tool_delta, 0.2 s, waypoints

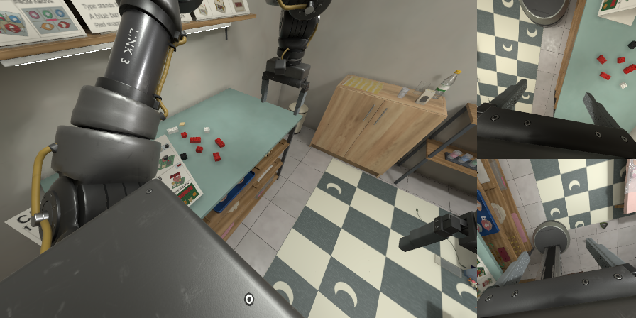R 331 286 36, 0 100 0, 77 0 -64, 110. L 136 258 478, 1 100 0, -77 1 64, 110. Base. Head 40 47. Camera 639, 1 74 68, 100 -1 0

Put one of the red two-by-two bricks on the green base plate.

R501499499500500500500 L531553550499499513442 B500500500
